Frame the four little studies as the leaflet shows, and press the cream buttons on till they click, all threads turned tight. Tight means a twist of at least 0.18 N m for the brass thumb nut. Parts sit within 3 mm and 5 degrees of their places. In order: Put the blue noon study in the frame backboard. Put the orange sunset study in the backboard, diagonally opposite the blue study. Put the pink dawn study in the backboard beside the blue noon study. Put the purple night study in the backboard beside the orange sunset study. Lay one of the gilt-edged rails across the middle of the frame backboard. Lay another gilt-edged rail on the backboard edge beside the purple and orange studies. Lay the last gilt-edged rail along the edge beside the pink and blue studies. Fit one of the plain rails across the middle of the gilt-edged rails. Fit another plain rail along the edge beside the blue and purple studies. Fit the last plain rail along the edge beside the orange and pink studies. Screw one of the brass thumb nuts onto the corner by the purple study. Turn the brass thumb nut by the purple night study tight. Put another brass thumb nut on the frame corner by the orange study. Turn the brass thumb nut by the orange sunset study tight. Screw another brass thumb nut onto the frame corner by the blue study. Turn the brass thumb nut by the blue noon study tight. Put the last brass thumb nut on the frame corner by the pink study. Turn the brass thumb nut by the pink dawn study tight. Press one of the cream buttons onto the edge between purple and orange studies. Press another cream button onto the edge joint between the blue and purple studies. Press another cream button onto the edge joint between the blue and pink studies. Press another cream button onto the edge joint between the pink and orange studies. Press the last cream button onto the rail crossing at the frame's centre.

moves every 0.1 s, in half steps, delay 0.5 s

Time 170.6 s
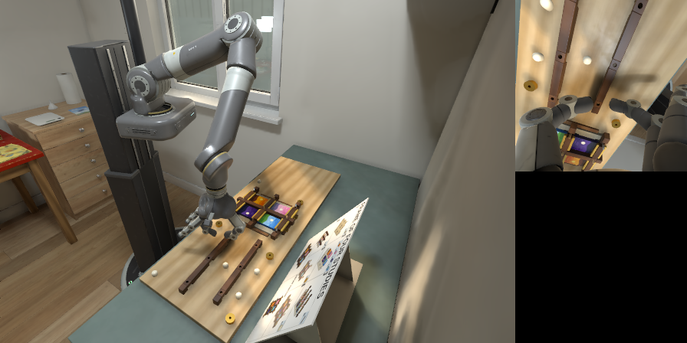C532 R469661400499600500404499528025t500475658i530622659m500523660r470625657e489522468

R501502502500500500500
R500500500
hold
hold
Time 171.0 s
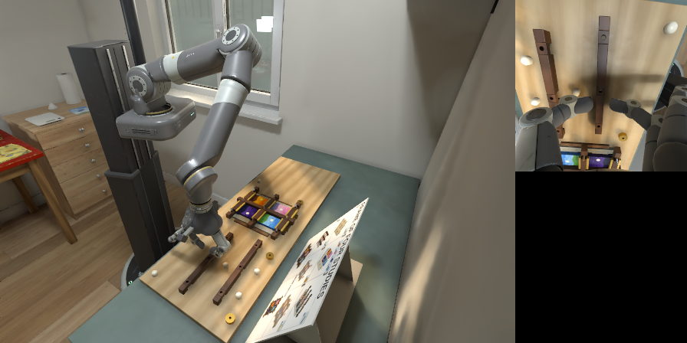C532 R462664391500600500413500550025t500475658i530622659m500523660r470625657e488528459

hold
R500504500
R501508502500498500500
R501518502
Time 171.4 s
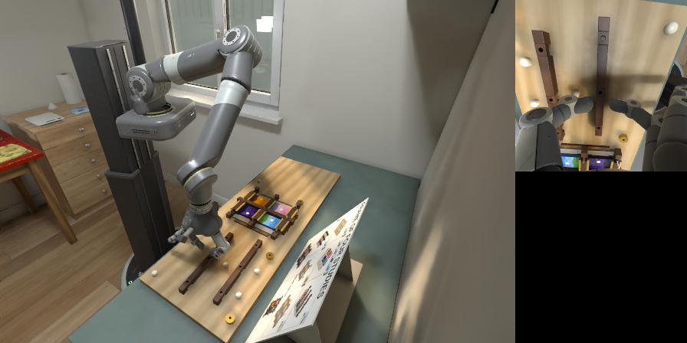C532 R462664391500600500413500550025t500475658i530622659m500523660r470625657e488528459

R500528500
R500534500
R500530500
R500520500
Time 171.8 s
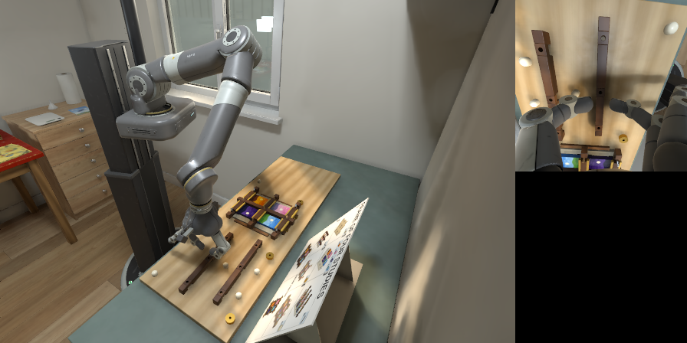C532 R462664391500600500413500550025t500475658i530622659m500523660r470625657e488528459

R501510502
R501504502
hold
hold
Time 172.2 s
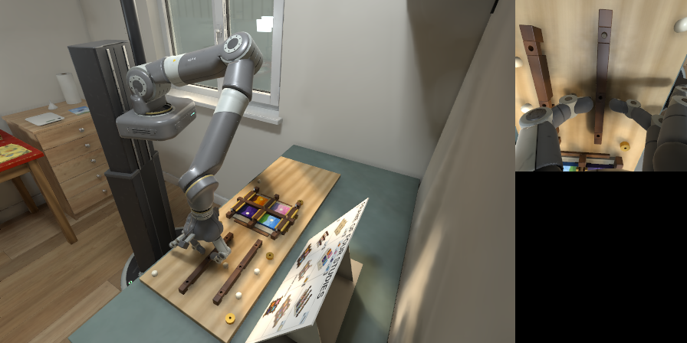C532 R462671391500600500413500549025t500475658i530622659m500523660r470625657e489532457

Rt500504500i500502498m500495500
Rt500505500
Rm500495500
Rt500504500i500503497m500495500
Rt500503500m500495500
Rt500503500m500495500
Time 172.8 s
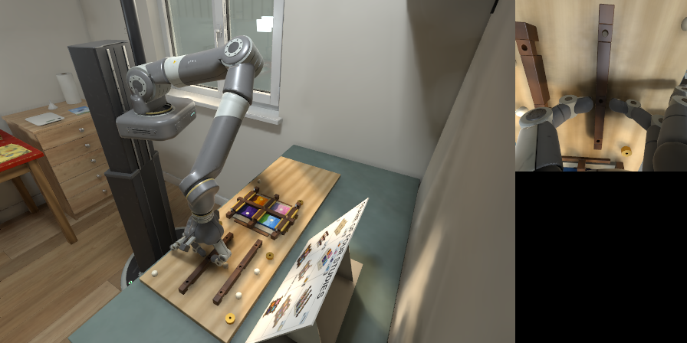C532 R462673391500600500413500549025t500475658i530622659m500523660r470625657e489534456

Rt500504500m500495500
Rt500500499m500498499
Rt500501498i500502498m500496497r500497502
Rt500503497i500498501m500493495r500493506
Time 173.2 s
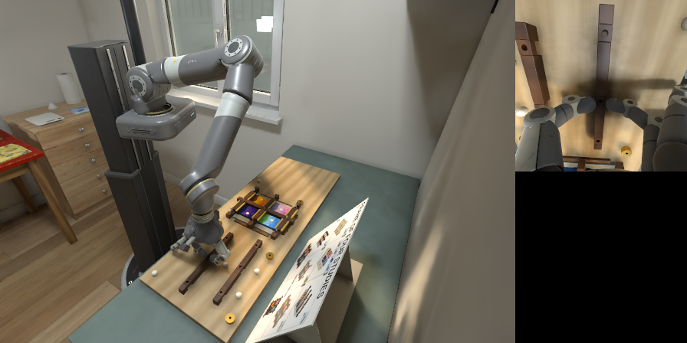C532 R462673391500600500413500549015t500479658i530621660m500517660r470625657e489534456

Rt500504497i500494504m500492495r500492506
Rt500506497i500493505m500492496r500492506
Ri500496503r500492506
Ri500499501r500492505
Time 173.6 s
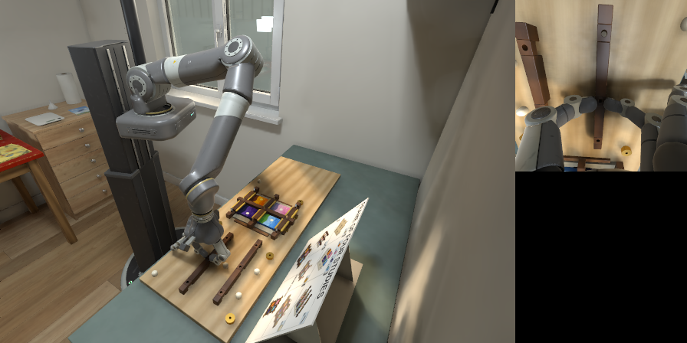C532 R462673391500600500413500549010t500481659i530621661m500514661r470624657e489534456

Rr500492505
Ri500501499r500492505
R500496500r500492504
R500486500r500492504
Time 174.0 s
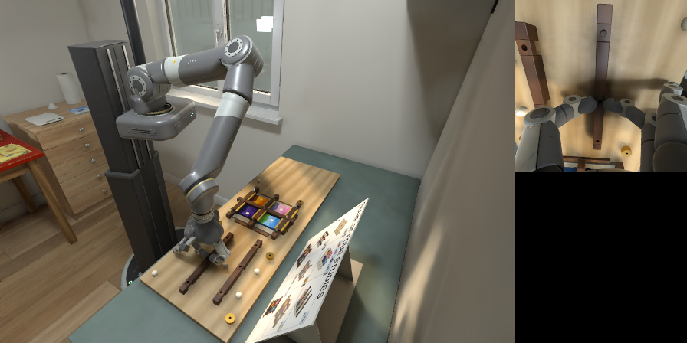C532 R462673391500600500413500549011t500480658i530609670m500514660r470615664e489534456

R500468500i500497502r500493504
R500452500i500495503
R500442500r500495503
R503444503500496500500
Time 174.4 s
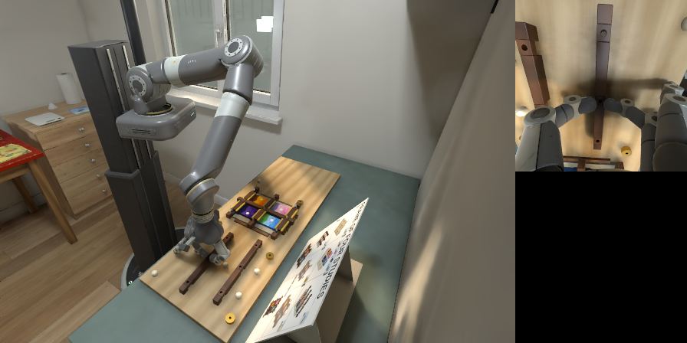C532 R462673391500600500413500549011t500480658i530608670m500514660r470605670e489534456

R509460513500486500500
R521476524501476502500i500498501
R533490538501460502500
R545498551500446500500e502478538
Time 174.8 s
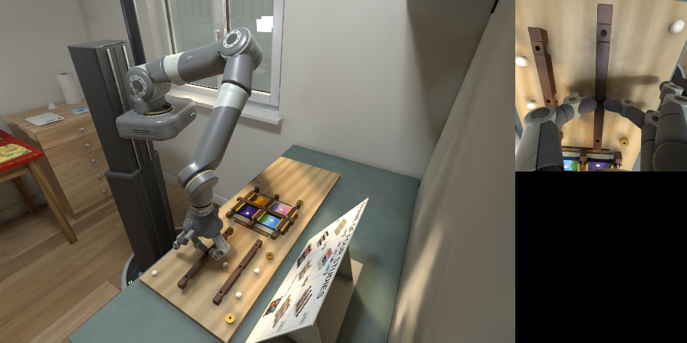C532 R462665391500600500413500549010t500480658i530605672m500514660r470598675e489529458

R550500560500438500500i500498501
R554500564500434500500
R558500566500432500500
R557500565503432500500
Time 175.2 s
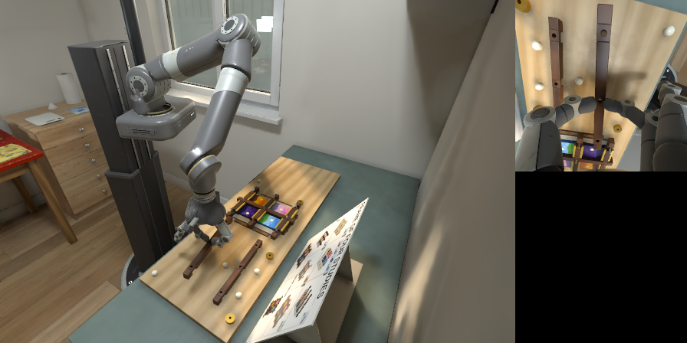C532 R465657395499600500407500537010t500480658i530603673m500514660r470595676e487521463

R555500566503432500500
R556500563500432500500i500498501
R554500562500434500500
R550502560502440499500
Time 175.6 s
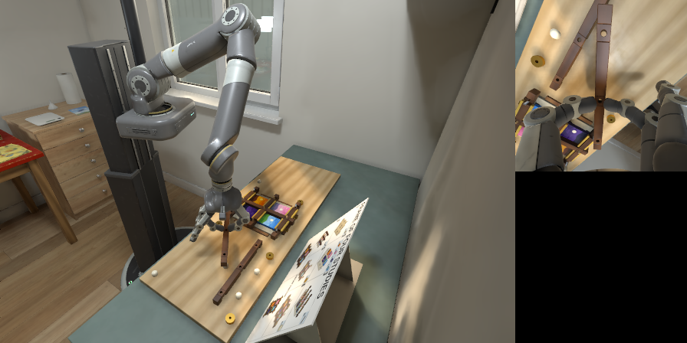C532 R477657408500600499401500489010t500480658i530601674m500514660r470595676e487515473

R541504547502452499500
R529508533500464500500
R517510520500480500500
R507510508502492499500
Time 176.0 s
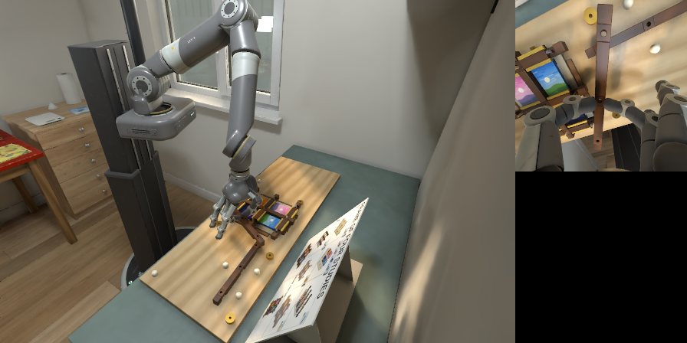C532 R489657422500600500420499440010t500480658i530600675m500514660r470595676e486510481

R501508502
R499506498
R498504501
hold
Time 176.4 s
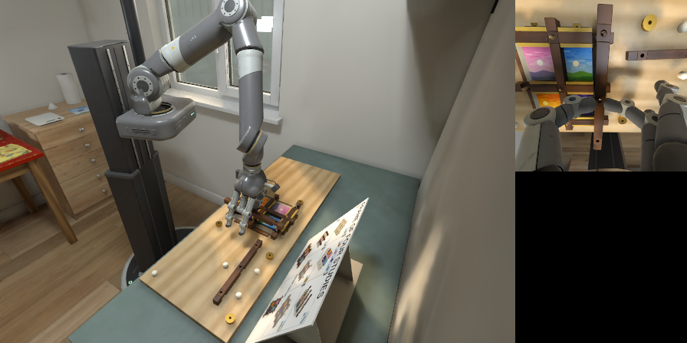C532 R497658432500600500445500417010t500480658i530599675m500514660r470595676e485507486

R500500500
hold
R500500500
hold
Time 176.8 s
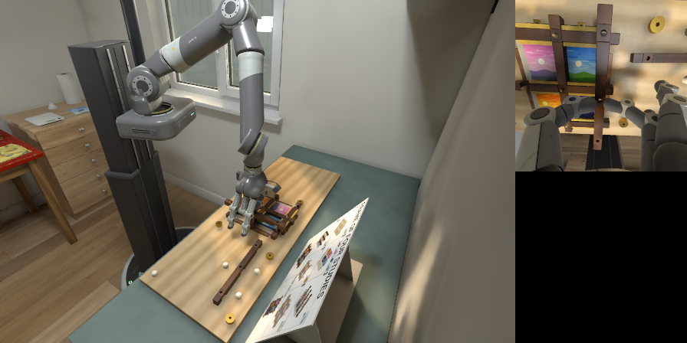C532 R497660432500600500446500416010t500480658i530599675m500514660r470595676e485508485

hold
R500502500494498502500
R500506500493498504500
R500512503495500504500
R500520500
R499524498
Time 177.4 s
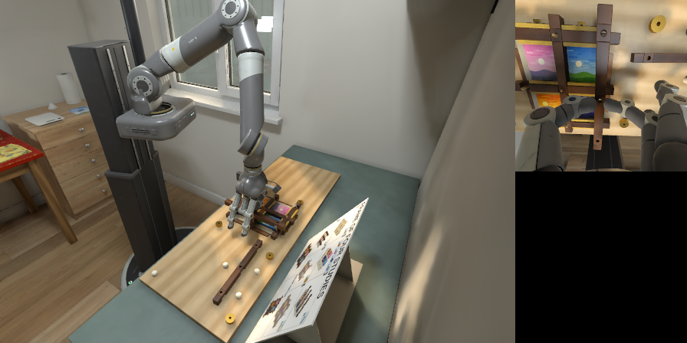C532 R497660432500600500446500416010t500480658i530599675m500514660r470595676e485508485

R500522500
R501514502
R500506500
R499502498
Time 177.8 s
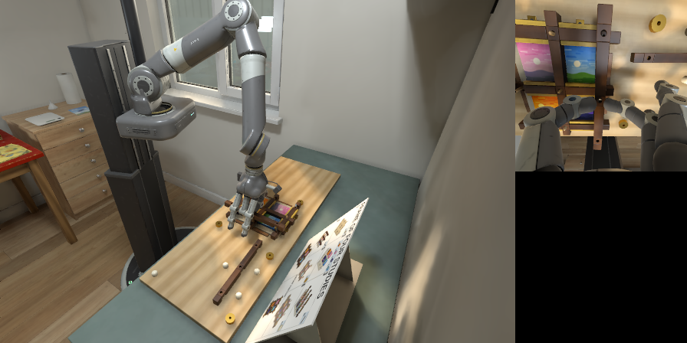C532 R497662433498600497446496416010t500480658i530599675m500514660r470595676e487510488

hold
hold
hold
hold
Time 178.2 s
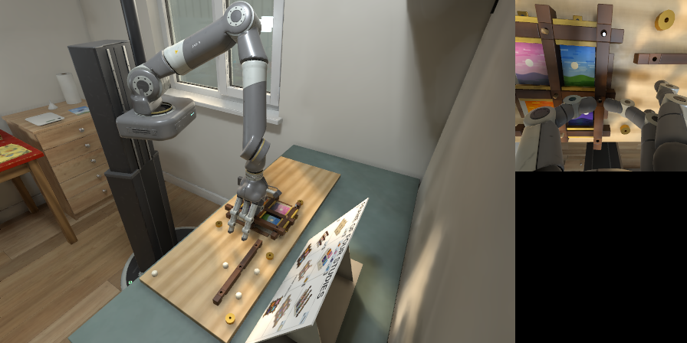C532 R497667432498600497446496416010t500480658i530599675m500514660r470595676e488514486

R500504500
R500506500503500497500
R500508500
R499506498503500497500
hold
R500500500502500499500
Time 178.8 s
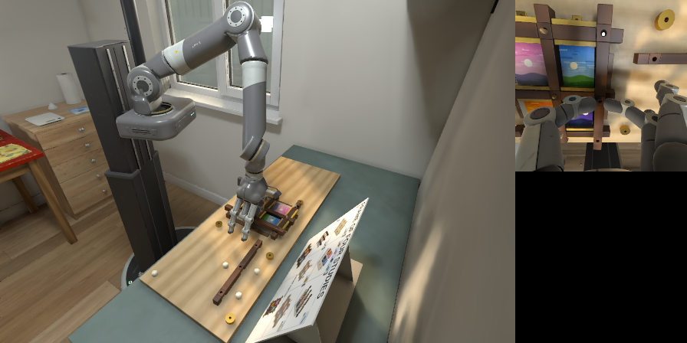C532 R497667432498600497446496416010t500480658i530599675m500514660r470595676e488514486

R500500500
hold
hold
R500502500
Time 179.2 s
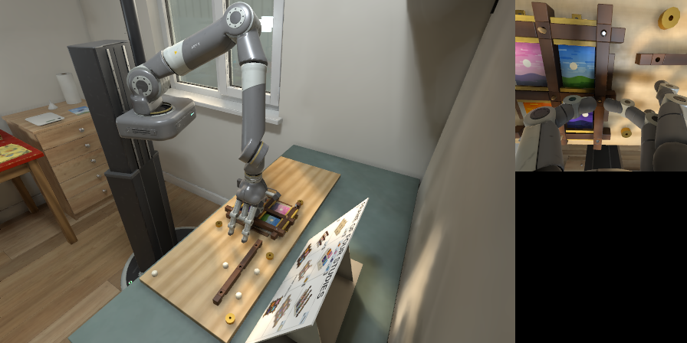C532 R497668432499600499446499416010t500480658i530599675m500514660r470595676e488514483

R500506500
R500508500
R500506500
hold
hold
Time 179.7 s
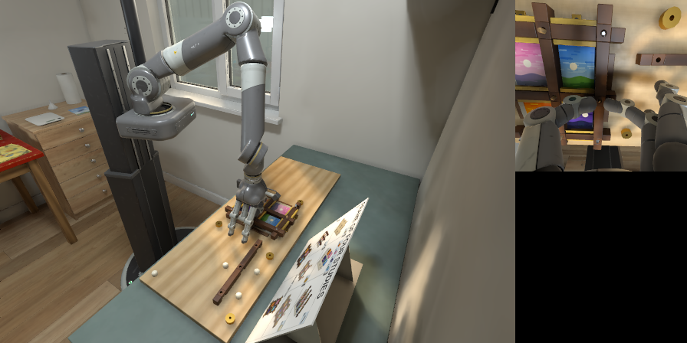C532 R497669432500600499446499416010t500480658i530599675m500514660r470595676e488514482

Rt500503498m500496498
Rt500501500m500499500
Rt500498500m500502500
Rt500497500m500503500
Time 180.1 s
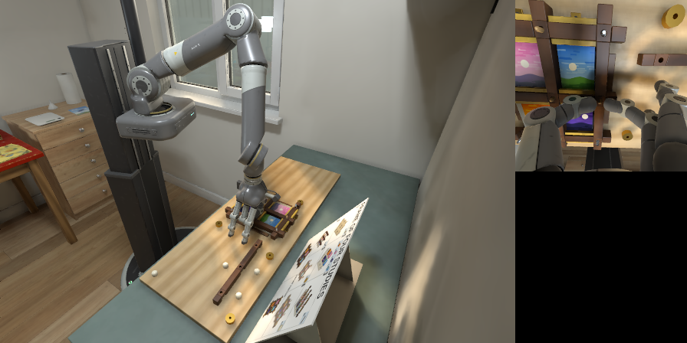C532 R497670432500600499446499416011t500481658i530599675m500514660r470595676e489515481

hold
Rt500497500
Rm500502500
hold
hold
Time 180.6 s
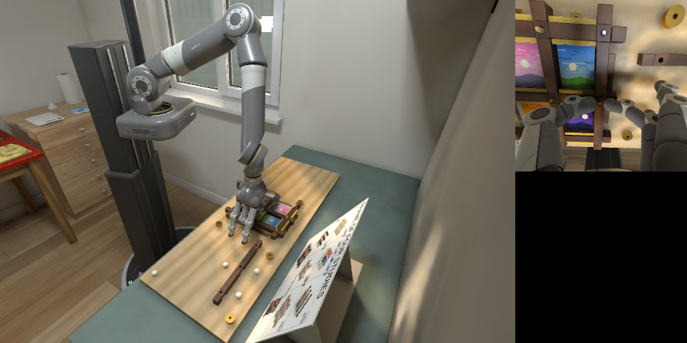C532 R497670432500600499446499416011t500480658i530599675m500514660r470595676e489515481

Rt500499501m500501501
hold
Rt500499501m500501501
hold
R500496500t500494500i500511494m500507500r500512494
R500484500i500515491m500508500r500517491
R499466498500498500500t500498500i500517488m500505500r500520488e492480521
R497448497500496500500t500501500i500512490m500501500r500516489e484468525
R498450486500486500500t500502500i500509492m500499500r500513490
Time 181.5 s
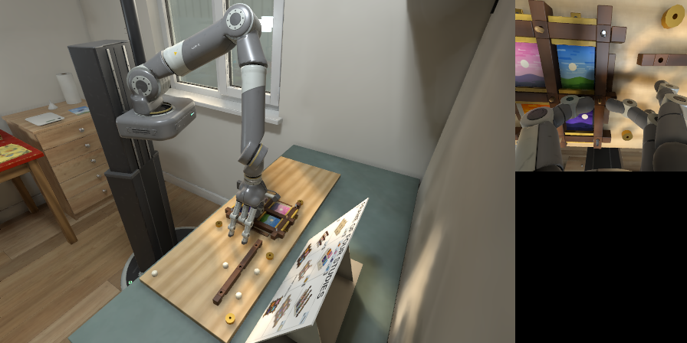C532 R497670432500600499446499416018t500477658i530599675m500518660r470595676e489515481

R494472466500468500500i500508494r500508493
R488492438501446502500t500501500
R486498414501422502500i500503498r500502498
R482498398500406500500
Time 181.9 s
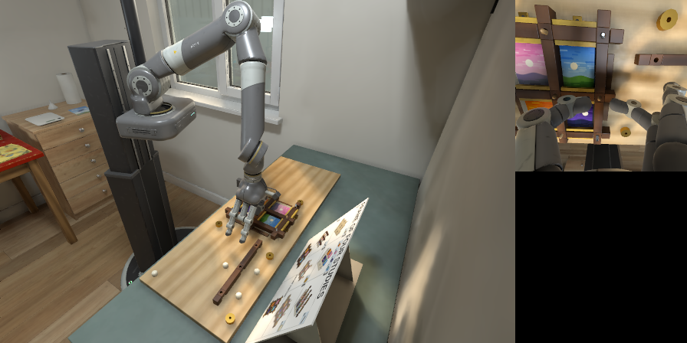C532 R497666432500600499447499415029t500472658i530613667m500524660r470611668e487512483

R479500391500400500500r500501499
R477504389500400500500
R479508391500400500500
R481512402500410500500
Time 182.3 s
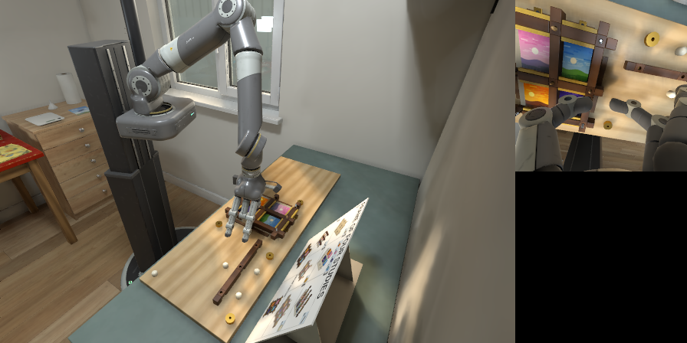C532 R496659425500600499469499405026t500474658i530624658m500523660r470623658e484507478

R485516420499426498500
R491514444499448498500
R493512471500472500500
R498510489500490500500
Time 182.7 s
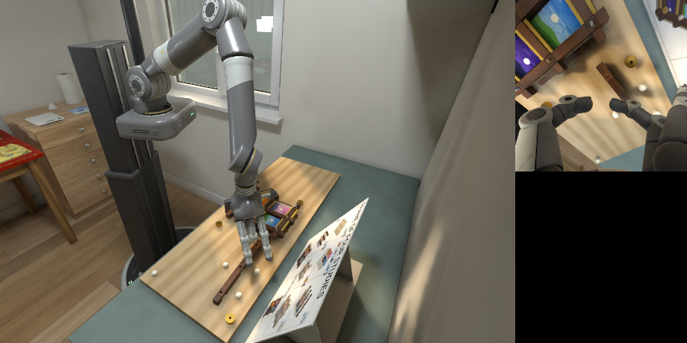C532 R492659401500600500542500409026t500474658i530625657m500523660r470624657e476508455

R500506497499498498500
hold
hold
R500500503
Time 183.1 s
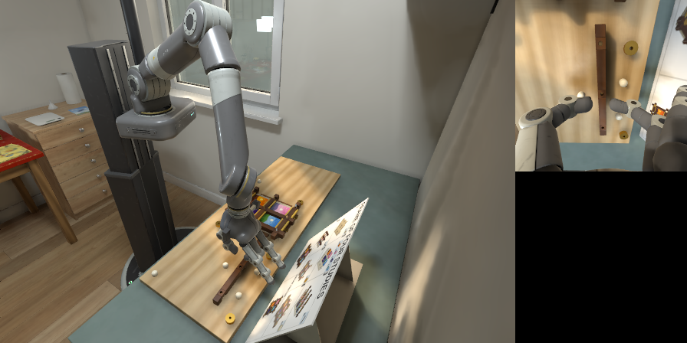C532 R488663383500600500585500447026t500474658i530625657m500523660r470624657e468513438

hold
hold
R500500500
hold
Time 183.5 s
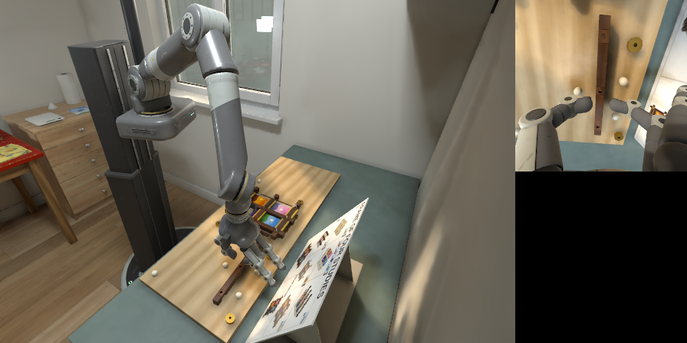C532 R488664382501600500587499451026t500474658i530625657m500523660r470624657e468515436

R500502500
R501504502
R500512503
R498524501
R499532498
R502532499
